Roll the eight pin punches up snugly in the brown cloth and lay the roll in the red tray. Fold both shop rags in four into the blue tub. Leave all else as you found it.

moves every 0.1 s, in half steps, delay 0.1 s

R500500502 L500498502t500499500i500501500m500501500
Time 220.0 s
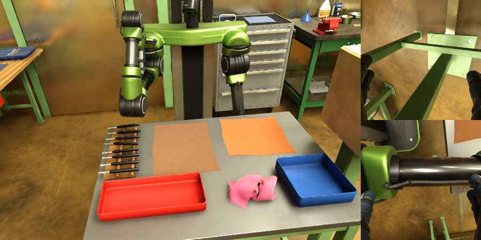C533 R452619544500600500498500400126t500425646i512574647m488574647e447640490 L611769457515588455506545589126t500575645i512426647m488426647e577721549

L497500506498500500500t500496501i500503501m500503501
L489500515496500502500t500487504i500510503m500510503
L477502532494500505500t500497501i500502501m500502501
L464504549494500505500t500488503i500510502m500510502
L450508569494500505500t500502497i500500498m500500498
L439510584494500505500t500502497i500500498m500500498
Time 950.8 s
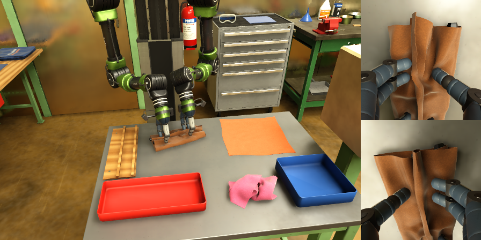C533 R478675479500600499467501594029t500477645i512523646m488523647e419638561 L504674490500600499533499406029t500524645i512479646m488477647e534636584

R490500527502500502500 L492504525502500500500
R490500529 L492504529i500494502m500501499
R490500529t500499500i500501501 L492504529t500499500m500499500
R490502529502500500500 L492502527m500498500
R491504531 L490500525i500499500
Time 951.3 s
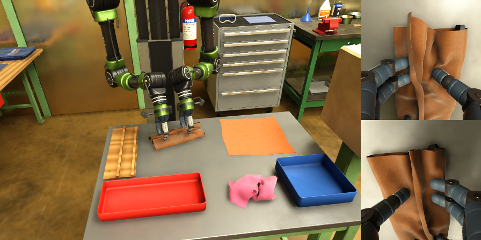C533 R477675484500600500467500594028t500476645i512521646m488522646e416639564 L503675495500600500533500406030t500524645i512474648m488479646e536635586

R489504531502500500500 L490500527502500502500
R489504531504500502500t500501500i500504501 L490500527i500503499
R488506529 L492500527504500502500
R490506529506500501500i500504502m500502501 L492500525506500501500i500503499
R492504527506500501500i500500501 L492500525
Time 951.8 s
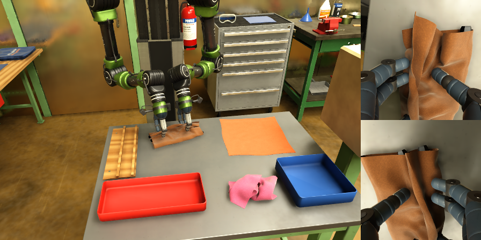C533 R474674489499600502467498594029t500477645i512523647m488522646e414639567 L501675500499600501533501406029t500523645i512476647m488478646e539634588

R492500525506500501500i500499500 L492500525506500501500
R492498525i500498499 L492500525506500501500
R490498527504500502500 L492500525506500501500
R492500525504500502500 L492500523
R493500517 L493502517504500502500
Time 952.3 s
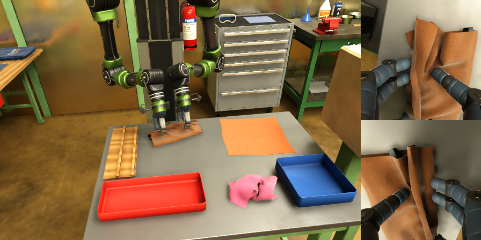C533 R473675494498600505467495594029t500476645i512522647m488523647e411639569 L500674504498600505533505406029t500524645i512477647m488478646e540634589

hold
L498502504
hold
hold
hold
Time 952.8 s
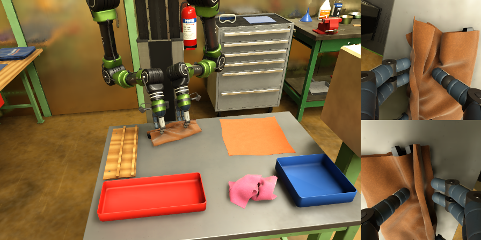C533 R472675496498600506467494594029t500476645i512522647m488523647e411638570 L499674505498600506533506406029t500524645i512477647m488478646e541634589

hold
hold
hold
R500496504488500495500t500499501i500502500m500501500 L498496504488498495500t500500501i500499500m500498501
R499492506475502492500t500497501i500503500m500502500 L499492506475498490500t500502501i500497500m500496501
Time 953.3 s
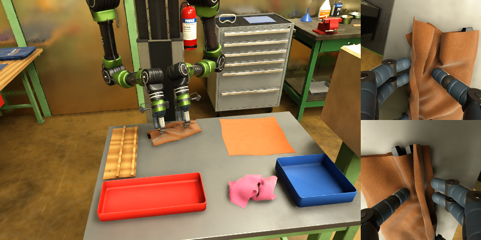C533 R472675495498600506467494594029t500476645i512522647m488523647e411638570 L499674505498600506533506406029t500524645i512477647m488478646e541634589

R499488508465502487500t500497500 L497488508465498487500m500497500
R499486508463500487500t500497500i500503500m500503500 L497484508463498487500t500503500i500497500m500497500
R499488506471498490500t500497500i500504500m500504500 L496486504471498490500t500504499i500497500m500497500
R500492502t500497500 L498492500484498495500
R502496498494498499500t500495500i500505500m500505500 Lt500505500i500496500m500495500
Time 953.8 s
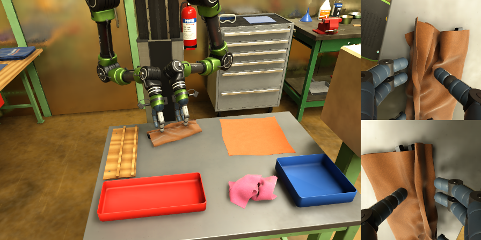C533 R472673496505599485467515593038t500472646i512527647m488527647e402637577 L499672506506599485535484407037t500528646i512473647m488473647e551631590

R502498496500498500500t500497500i500502500m500503500 L502500496500498500500t500503500m500496500
R501498494502498500500t500495500i500505500m500506500 L504498496502498500500t500505500i500495500m500495500
R501498494502498500500t500497500i500503500m500503500 L504498496t500503500
R503498492502496500500t500494500i500507500m500506500 L504498496502498502500t500505500i500495500m500495500
R503498492t500497500i500503500m500503500 L502498496502498502500
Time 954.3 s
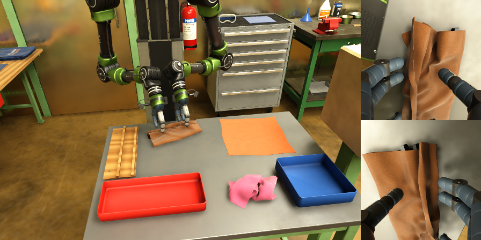C533 R473672495505599485466516593050t500466646i512533647m488533647e402637578 L499672505506599485536484408049t500534646i512468647m488468647e551631590

R503498490502496500500t500494500i500507500m500507500 L503498494t500505500i500495500m500495500
R503498488t500497500i500503500m500503500 L503498492502498500500
R503498488502498502500t500493500i500507500m500507500 L503498492t500505500i500495500m500495500
R503498488502498502500t500496500i500503500m500503500 L503500492502496500500
R503498488t500493500i500507500m500507500 L503500492t500505500i500495500m500495500
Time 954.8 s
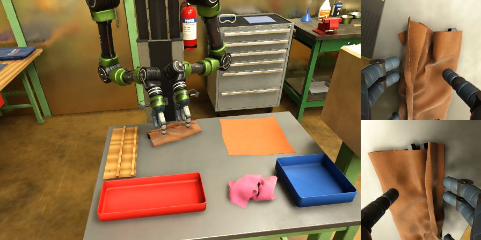C533 R474672493505599486464515592065t500458646i512540647m488540647e404638576 L500672504506599486537485408062t500540646i512461647m488461647e549632590

R503498488502496500500t500496499i500504499m500504499 L505500492
R503498488t500494499i500507499m500507499 L503498492t500505500i500495500m500495500
R503500488502496502500i500505500 L503498492500498502500i500496500m500496500
R503500490t500494500i500507500m500506500 L503498492t500505500i500494500m500495500
R503500490502498502500t500497500i500503500m500503500 L503500494502496502500m500496500
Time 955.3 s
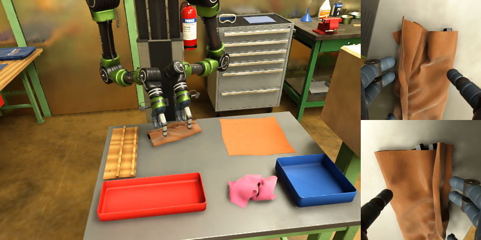C533 R474672490505599488462513592080t500451645i512548646m488548646e407638574 L501672502505599487539486409074t500546646i512455647m488455647e547632590

R503498490502498500500t500494500i500506500m500506500 L503500494t500505500i500495500m500495500
R503498492502498500500t500496500i500503500m500504500 L503500494t500504500i500496500m500495500
R501498492502496500500t500494500i500506500m500507500 L503498494502498500500t500505500i500495500m500495500
Rt500497500i500503500m500503500 Lt500504500i500495500m500495500
R500500496t500494500i500507500m500506500 L502498498502498500500t500505500i500495500m500495500
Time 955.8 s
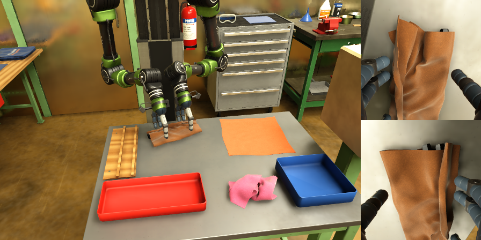C533 R475672488505599490460511591095t500443645i512555647m488556647e409638572 L502672500505599489540488409088t500553646i512448647m488448647e545633589

R502500498502498502500i500505500
R502506498506498503500 L502506498506498503500
R502510500510498505500 L500510498510498505500
R500516500512498505500 L500516498513500507500
R500516500512500505500 L500516500515500507500
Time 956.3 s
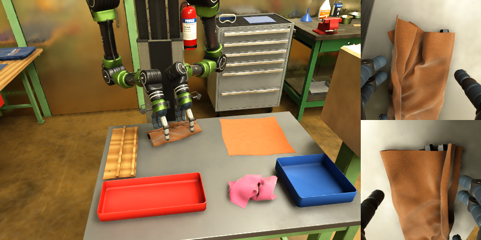C533 R475673487503600493459507591105t500439645i512560647m488560647e411638570 L502673500503600493542492409096t500557646i512444647m488444647e543634589

R500512500510500505500 L500512500
hold
hold
R498500502500500500500
hold
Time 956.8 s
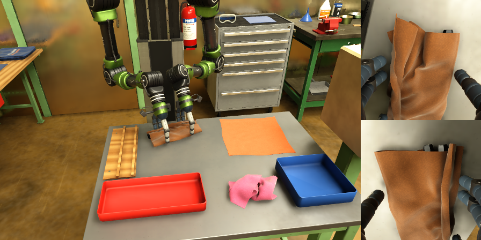C533 R475675487500600499459501591105t500438645i512560647m488560647e413639568 L502675499501600498542498409096t500557646i512444647m488444647e540634588

hold
R500504502500500500500 L500506502502500500500
R500510502502500500500i500499500 L500512502i500499500
R500516502 L500516500502500502500t500496500i500502500m500502500
R500516502502500502500t500503500i500497500m500497500 L500516500502500502500t500498500
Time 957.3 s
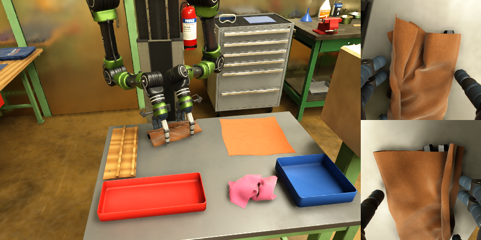C533 R475676487501600499459501591105t500438645i512560647m488560647e413639568 L502676499501600499542499409096t500557646i512444647m488444647e540634588

R500512500t500504501 L500512500t500498500i500501500
Rt500503500i500497500 Lt500494500i500504500m500505500
Rt500502500 L500502500t500500499i500499500m500499500
R500500498t500507501i500495501m500495501 L502500500t500496500i500503500m500503500
Rt500512501i500491501m500491501 Lt500491500i500507500m500507500
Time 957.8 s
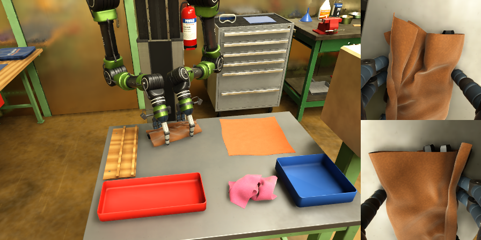C533 R475678487500600500458500591098t500442646i512557647m488558647e413639568 L502678499500600500542500409089t500553645i512446647m488447647e539634588

R502498498t500512501i500491501m500490501 Lt500488500i500510500m500510500
R502500498t500509499i500491500m500491500 L500500498t500488500i500510500m500510500
R502500496t500508499i500491500m500491500 L500500498t500489499i500510499m500510499
Rt500509498i500491499m500490499 L500500498t500490499i500509499m500509499
R502500496t500510499i500490499m500488499 L500498498t500492499
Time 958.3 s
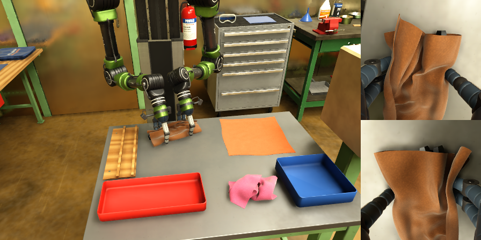C533 R476678486500600500458500591075t500455646i512546647m488549647e414639567 L502678499500600500542500409068t500542645i512456647m488458646e539634588

R502498498498500498500t500510499i500490499m500487499 L500496498t500494500m500505500
R502494498t500510499i500490499m500487499 L502494498498500498500t500495500m500504500
R502492498t500510499i500490499m500487499 L502492498t500496500i500504500m500503500
R502490498t500509499m500487499 L502490500t500498500i500502500m500501500
R502490498t500508499i500493500 L500490500t500494499i500505500m500505500
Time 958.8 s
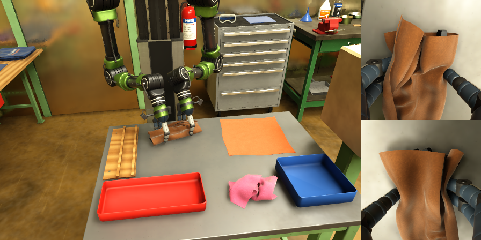C533 R476677486500600499458501591057t500465645i512536646m488541646e414639567 L503677498501600499542499409064t500541646i512459646m488460646e539634588

R502492498i500495500m500489500 L500490500t500489499i500508500m500508500
R502492498m500491500 L500490500t500488498i500509499m500510499
R502494500t500502500 L500492500t500489498i500509499m500510499
R500494500t500500501i500500501m500496500 L500494500t500490499i500509499m500510499
R500494500t500498501i500501501m500498500 L500496500t500492499i500508499m500510499
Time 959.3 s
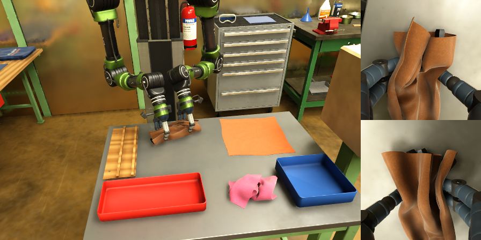C533 R476675485500600499458501591044t500470644i512530646m488533646e415639566 L503675498501600499542499409044t500529644i512468646m488468646e538635587

Rt500498501m500498500 L500496500t500493499i500507499m500509499
R500496500t500502501i500498500m500496500 Lt500493499i500506500m500509499
Rt500504500i500497500m500498500 Lt500496500
Rt500509498i500493499m500495499 L500498502t500496500i500504500m500507499
R498498504t500512497i500490498m500491499 L500498502502500502500t500496500i500504500m500507499
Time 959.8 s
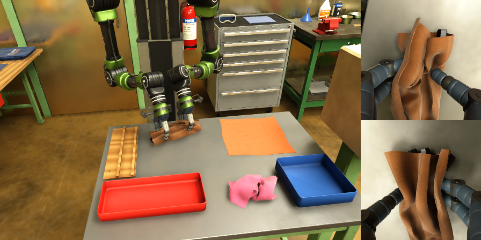C533 R476675485500600499458501591042t500470646i512529647m488531646e415639566 L503675498501600499542499409030t500522644i512476645m488474646e538635587

R498498504502500500500t500511497i500491498m500491498 L498498504t500495500i500504500m500508499
R498500504t500509498i500493499m500491499 Lt500494498i500506499m500508498
R498500504t500507498i500495499m500492498 Lt500496499m500506499
Rt500507499i500495499m500493499 Lt500499500i500502500m500504500
Rm500493499 Lt500501502i500499501m500502501
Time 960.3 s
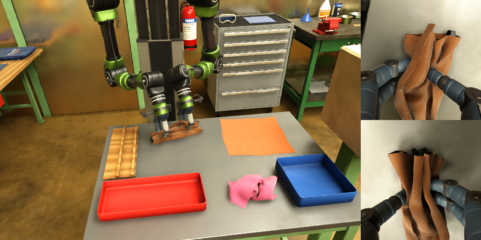C533 R476674485501600500458500591023t500481643i512518645m488523645e415639565 L502674498500600500542500409018t500516643i512482645m488481645e538635587

R498502502t500503500i500499500m500496500 L500500502t500502501m500501500
Rt500501501i500500501 Lt500501501m500501500
Rt500499501i500501501m500500501 Lt500501501
Ri500501501m500501501 Lt500501501
Rt500499501i500501501
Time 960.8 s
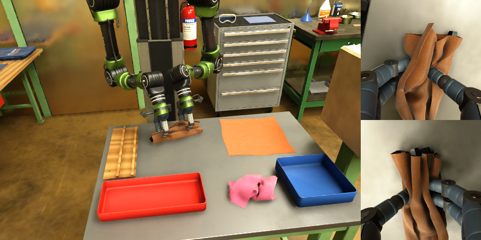C533 R476674485501600500458500591018t500482644i512516645m488519645e415639565 L503674498500600500542500409020t500518645i512480646m488481646e538635587

R498502502i500501501m500501501
Rt500499501i500501501
hold
Lt500501500
hold
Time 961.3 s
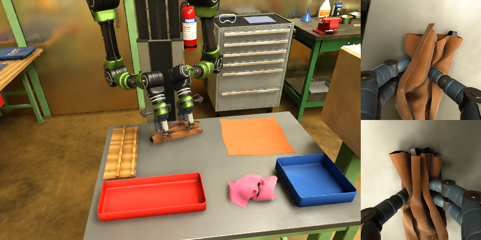C533 R476674485501600500458500591021t500480645i512517646m488519646e415639565 L503674498500600500542500409020t500518645i512480646m488481646e538635587

hold
hold
Li500499501
Rt500502499i500500501 Lt500499500i500501500m500502500
Rt500509497i500495499m500494499 Lt500491497i500508498m500508498
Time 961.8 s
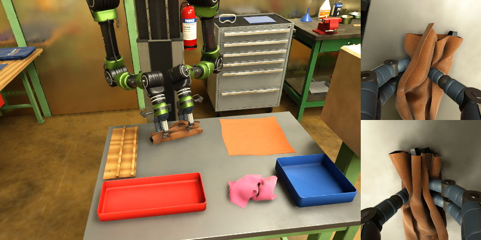C533 R476674485501600500458500591021t500480645i512517646m488519646e415639566 L503674498500600500542500409021t500518645i512480646m488481646e538635587

Rt500517493i500488496m500488496 Lt500482492i500515494m500515494
Rt500522490i500484493m500483494 Lt500478489i500519493m500519492
Rt500517492i500487495 Lt500482491i500515494m500518493
Rt500511496i500491497m500491497 Lt500488494
Rt500505499i500495499m500495499 Lt500492497i500507498m500512496
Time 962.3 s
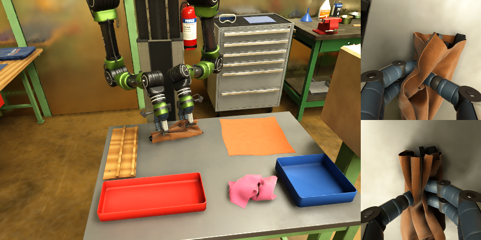C533 R476674485501600500458500591002t500491641i512509644m488511644e415639565 L503674498500600500542500409000t500504639i512492642m488489644e538635587

Rt500501501i500498500m500499501 Lt500494498i500506499m500510497
Rt500498502i500501501m500502501 Lt500493497i500507498m500511496
Lt500494499i500506499m500510497
Rt500500501 Lt500497500i500503499m500507498
Lt500500501i500500501m500504499
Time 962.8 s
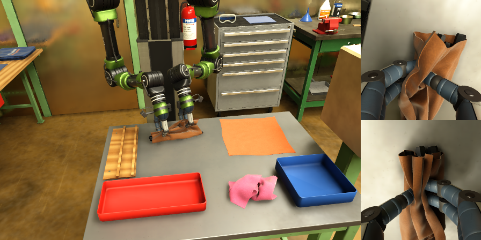C533 R476674485501600500458500591008t500488644i512511645m488513645e415639566 L503674498500600500542500409000t500505641i512492644m488490645e538635587

Rm500499500 Lt500504503i500498501m500502500
Li500498501
hold
Lt500499500i500501500m500504499
Ri500498500 Lt500497499m500505499
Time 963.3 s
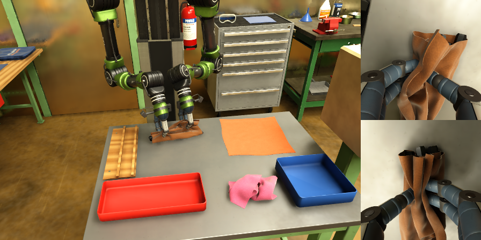C533 R476674485501600500458500591008t500487644i512512645m488514646e415639566 L503674498500600500542500409003t500509644i512490645m488488646e538635587

Lt500496498i500502499m500506498
Lt500495498i500503499m500507498
Lt500495498i500503499
Lt500495498i500503499m500508497
Lt500494498i500504499
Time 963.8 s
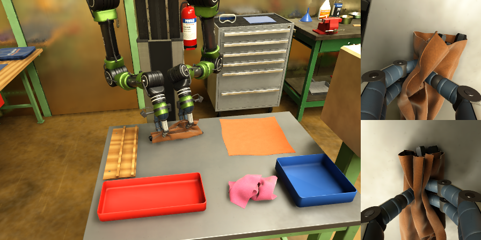C533 R476674485501600500458500591009t500487644i512512646m488514646e415639566 L503674498500600500542500409000t500507643i512492644m488489646e538635587

Lt500494498m500509497
Lt500493497i500505498m500510496
Lt500492497i500506498m500511496
Lt500492496
R498502502 L500502502t500491496i500507497m500512495
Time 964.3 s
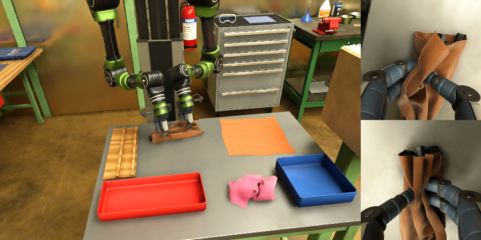C533 R476674485501600500458500591009t500487644i512512646m488514646e415639566 L503674498500600500542500409000t500506643i512493645m488490646e538635587

R498500502 L500500502t500490496
R498496502 L500496502t500494498i500504498m500509497
R498490502t500503499 L498492500t500499500i500501500m500505499
R500484502m500498499 L498486500t500501500i500499500m500504499
R500480500t500503499i500497499m500497499 L498480500t500499500i500501500
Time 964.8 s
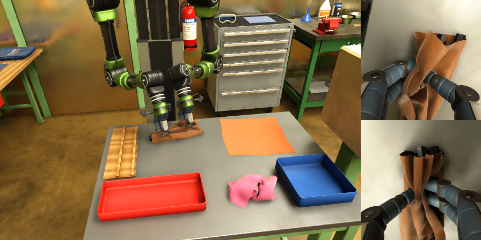C533 R476673485500600500458500591007t500488644i512511646m488513645e415639566 L503673498500600500542500409000t500506643i512492645m488491646e538635587

R500478500t500503499i500497499 L500478502t500498499m500505498
R500476502t500504499i500497499m500497500 L500476502t500497499i500503499
R500476502t500504499i500497499m500497500 L500476502t500496499m500505498
R500476502t500504499i500496499m500496500 L500476502t500495498i500504499m500505498
R500478502t500505499i500496499m500496499 L500480502t500494498m500506498
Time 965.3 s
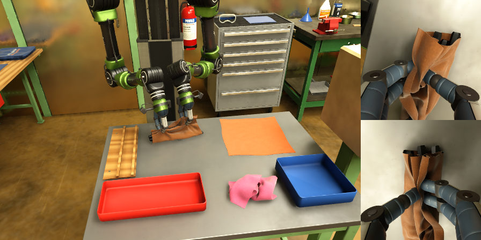C533 R476669485500600500458500591000t500493643i512508645m488510645e416639565 L503669498500600500542500409000t500506643i512492645m488492646e537635586

R498482502t500505498i500495498m500496498 L500482502t500494497i500506498m500507497
R498486502t500506497i500494498m500495498 L498484502t500493497m500508497
R500488502t500507497i500493498m500495498 L498488502t500492496i500507497
Rm500494498 Lt500491496i500508497m500509497
R500496502t500508497i500492497 L500496502t500490495i500508496m500510496
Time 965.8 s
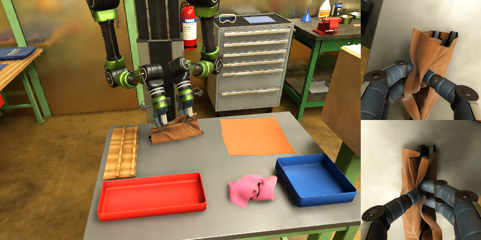C533 R476666485500600500458500591000t500494643i512507645m488507644e416639564 L502666498500600500542500409000t500505643i512493645m488493646e537635585

Rt500509495i500491496m500493497 Lt500489495i500509496
Rt500510495i500490496m500492497 Lt500488494i500510496m500511495
Rt500511495
Rt500512494i500489495m500491496 Lt500487493i500511495m500512494
Ri500488495m500490496 Lt500486493m500513494
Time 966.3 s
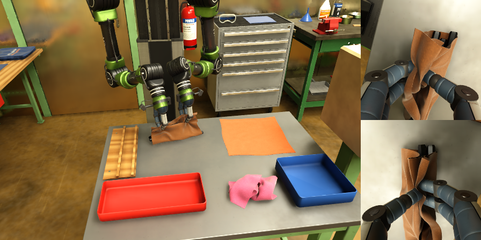C533 R476666485500600500458500591000t500494643i512507645m488507645e416639564 L503666498500600500542500409000t500505643i512493646m488494646e537635585

Rt500513493 Lt500485492i500512494
Rt500514492i500487494m500489495 Li500513494m500514494
Rt500515492i500486494m500488495 Lt500484491m500515493
Rt500516491i500486493m500488494 Lt500483490i500514493
R498496502i500485493m500487494 L498496502t500482490m500516492
R498494502t500517490 L498494502i500515493
R500492502t500518490i500484492m500486493 L498490502t500481489i500516492m500517491
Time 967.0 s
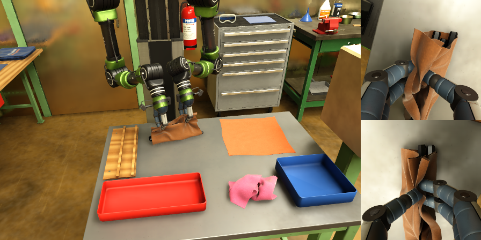C533 R476666485500600500458500591000t500494643i512506645m488507645e416639564 L503666498500600500542500409000t500505643i512493645m488494646e537635585

R500490502t500519489 L500488502t500480488
R500488502i500483492m500485493 L500486502m500518491
R500486502t500520488i500482491m500484492 L500486502t500479487i500517491m500518490
R500484502 L500484502t500478487i500518491m500519490
R500484502t500521487i500481490m500483491 L498484502t500478486i500518490
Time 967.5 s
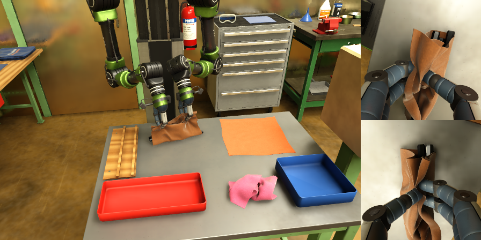C533 R476664485500600500458500591000t500494643i512506645m488506645e417639563 L503664498500600500542500409000t500505643i512494645m488494646e537636585

R498484502t500522486 L498484502t500477485i500519490m500520489
R498484502t500523486i500480490m500482491 L498484502m500521489
R498486502t500523485i500480489m500482490 L500486502t500476484i500520489m500521488
R500488502t500524485i500479489m500481490 L500488502t500475484m500522488
R500492502t500525484i500478488 L500490502t500475483i500521488
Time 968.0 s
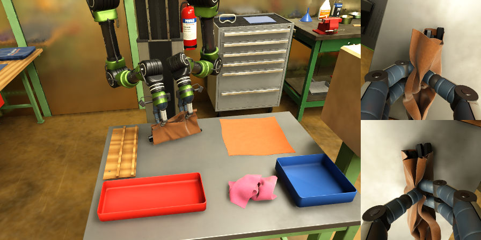C533 R476661485500600500458500591000t500495643i512506645m488506645e417638563 L502661498500600500542500409000t500505643i512494645m488494646e536636584

R500494502t500525483m500480489 Lt500474482i500522488m500523487
Rt500526483
Ri500477487
Rm500479489
hold
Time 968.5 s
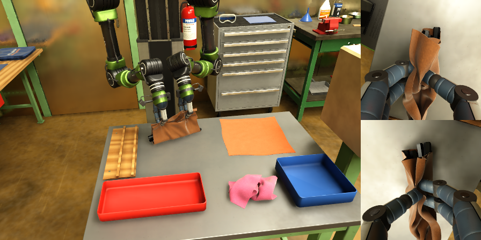C533 R476661485500600500458500591000t500495643i512506645m488506645e418638562 L503661498500600500542500409000t500505643i512494645m488494645e536636584

hold
hold
hold
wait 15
R498494502 L498494502
R498492502 L498492502
